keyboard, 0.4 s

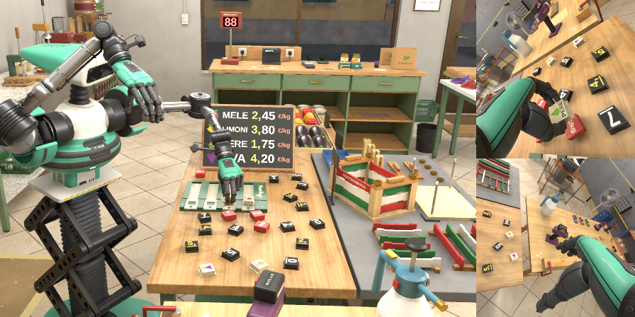R -241 313 1175, 0 100 0, 82 0 -58, 96, tips 15 -12 123, 21 106 124, 4 106 125, -13 107 122, -28 104 102. L -26 687 1459, 5 99 -11, -31 12 94, 35, tips 15 -23 124, 24 -72 125, 6 -73 125, -10 -42 56, -22 -41 51. Base. Camera 775, 1 35 94, 100 -2 0

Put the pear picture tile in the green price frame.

L> a45 f16 w65 e14 x15
